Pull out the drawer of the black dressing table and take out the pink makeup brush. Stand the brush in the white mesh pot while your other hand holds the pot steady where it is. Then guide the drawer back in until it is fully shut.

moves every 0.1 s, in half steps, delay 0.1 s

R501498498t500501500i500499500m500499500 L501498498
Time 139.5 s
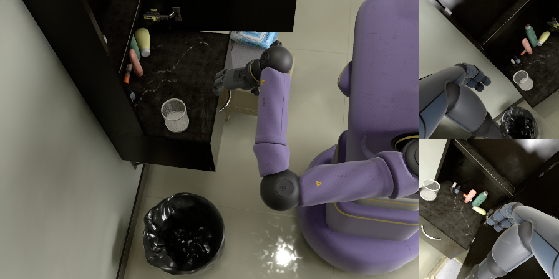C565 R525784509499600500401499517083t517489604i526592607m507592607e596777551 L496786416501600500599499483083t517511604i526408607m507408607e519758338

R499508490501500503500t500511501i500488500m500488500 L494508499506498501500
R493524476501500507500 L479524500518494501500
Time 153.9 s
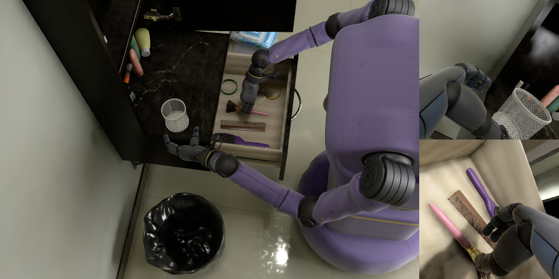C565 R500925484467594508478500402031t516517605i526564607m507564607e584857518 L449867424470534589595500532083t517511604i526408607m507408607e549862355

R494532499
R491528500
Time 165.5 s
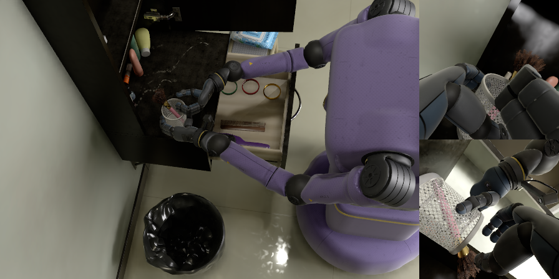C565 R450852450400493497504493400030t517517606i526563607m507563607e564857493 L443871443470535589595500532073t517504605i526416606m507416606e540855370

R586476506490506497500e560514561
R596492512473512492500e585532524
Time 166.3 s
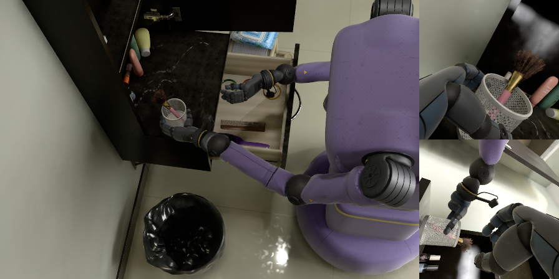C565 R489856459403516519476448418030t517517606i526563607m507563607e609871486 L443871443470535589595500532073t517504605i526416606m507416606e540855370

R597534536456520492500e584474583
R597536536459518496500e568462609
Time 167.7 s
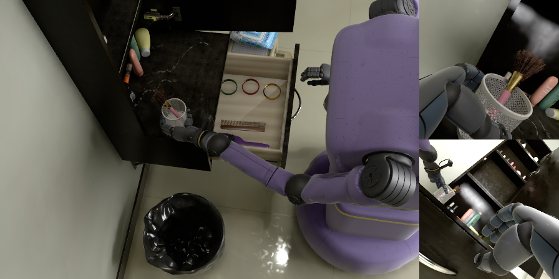C565 R557892486418555514446416508030t517517606i526563607m507563607e652844517 L443871443470535589595500532073t517504605i526416606m507416606e540854371

R500546500 L501496498
R500526500
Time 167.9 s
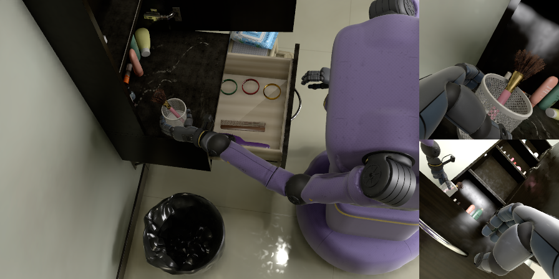C565 R558897486418555514445417509030t517517606i526563607m507563607e651846516 L443871443470535589595500532073t517504605i526416606m507416606e540854371

hold
R501498498
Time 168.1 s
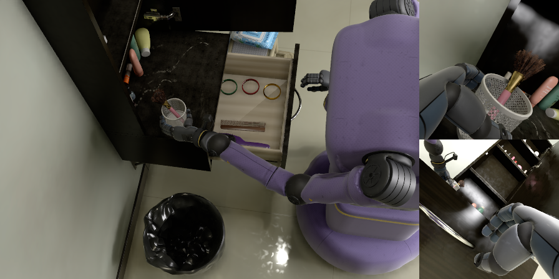C565 R558901486418556514445417509030t517517606i526563607m507563607e650847515 L443871443470535589595500532073t517504605i526416606m507416606e540854371

hold
hold
hold
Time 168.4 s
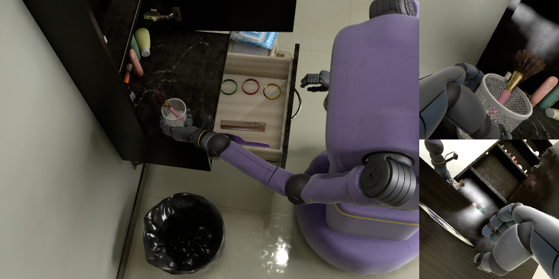C565 R558901486418556514445417509030t517517606i526563607m507563607e650847515 L443871443470535589595500532073t517504605i526416606m507416606e540854371

hold
R499498497
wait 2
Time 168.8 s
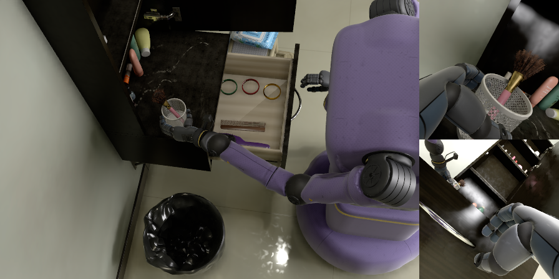C565 R557901486418556514445417509030t517517606i526563607m507563607e650847515 L443871443470535589595500532073t517504605i526416606m507416606e540854371

hold
R482496504 Lt501490502i500508501m500504501
R462496506 Lt500498500i500501500m500501500
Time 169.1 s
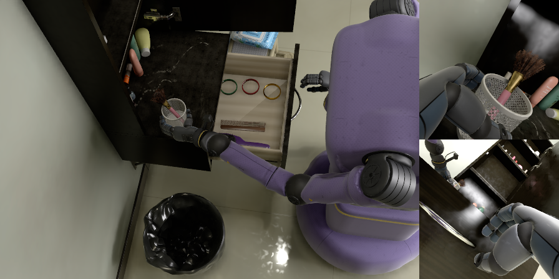C565 R557901486418556514445417509030t517517606i526563607m507563607e649848515 L443871443470535589595500532073t517504605i526416606m507416606e540854371

R452496508 Lt500502500i500498500m500498500
R448498508 Lt500503500i500496500m500496500
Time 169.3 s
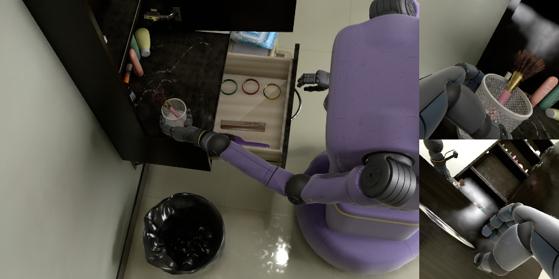C565 R552901487418556514445417509029t517517606i526562606m507562606e647850515 L443871443470535589595500532075t516505605i526415607m507415607e540854371

R430498511 Lt500506499i500493500m500493500
R415498512i500503501e458534486 Li500493500
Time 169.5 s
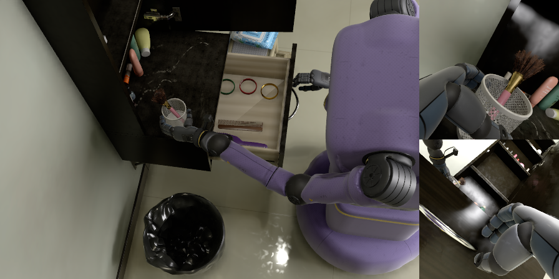C565 R548901488418556514445417509028t517517606i526561606m507561606e646851515 L443871443470535589595500532078t516507605i526414607m507414607e540854371

R407500515m500503501 Li500496500
R404498516i500504501m500504501 L502496497
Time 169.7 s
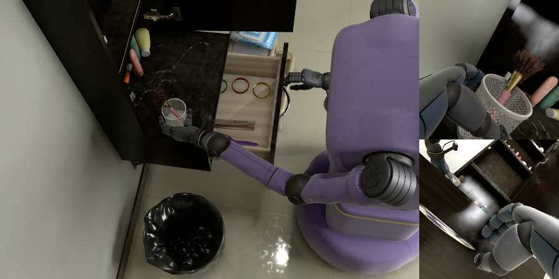C565 R537901489418555514445417508028t517517606i526561606m507561606e639856513 L443871443470535589595500532083t516511604i526408607m507408607e540854371

R402498516498500499500 L507498483e496504475
R402498516i500504501m500504501 L512498470e497508455
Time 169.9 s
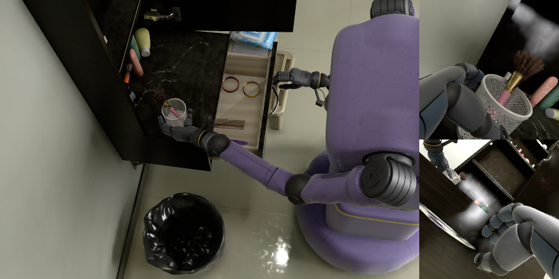C565 R529901491418555514445417508028t517517606i526561606m507561606e635858513 L443871443470535589595500532083t516511604i526408607m507408607e540854370

R403498515i500504501m500504501 L513496459e503512454
R404498516i500504501m500504501 L515494456t501500500e509514455
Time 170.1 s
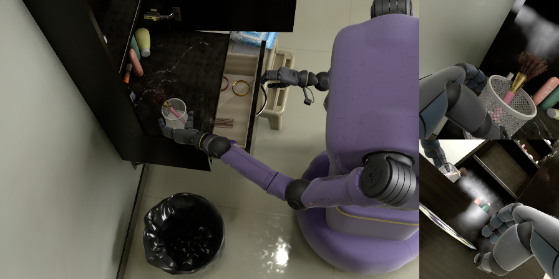C565 R519901492418556513445417509029t517517606i526562606m507562606e628861511 L444871440470535589595500532083t516511604i526408607m507408607e540856365

R405498514 L516490451e511514451
R411496512i500504501m500504501 L518486446e511512447
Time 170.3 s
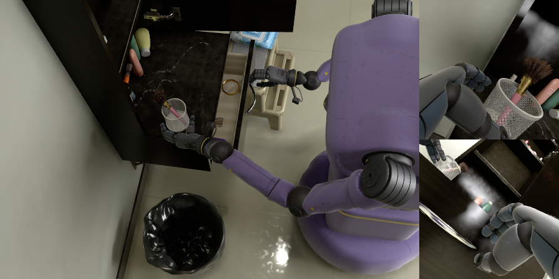C565 R509901494418556514445417509029t517517606i526562606m507562606e621863510 L446870435470535589595500532083t516511604i526408607m507408607e541857360

R431496509 L519480444e513508443
R450496507 L519478444e512506445
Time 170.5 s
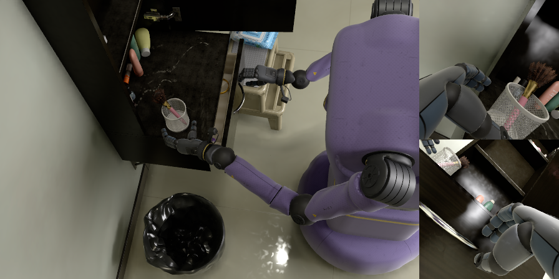C565 R499901496418556514445417509030t517517606i526563606m507563606e613865509 L447869429470535589595500532083t517511604i526408607m507408607e543859355

R463496505i500503501m500503501 L516480454
R468496505 L511486467
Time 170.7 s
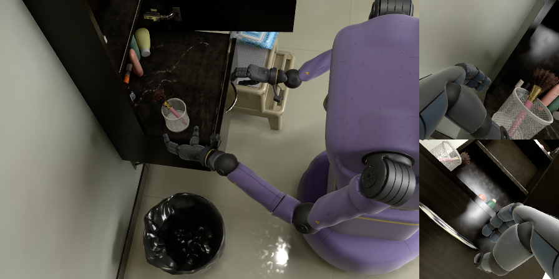C565 R493901497418556514445417509031t517517606i526564607m507564607e608865508 L449867424470535589595500532083t517511604i526408607m507408607e545860348

R470498504 L506492485
R477498503i500498500m500498500 L503496495
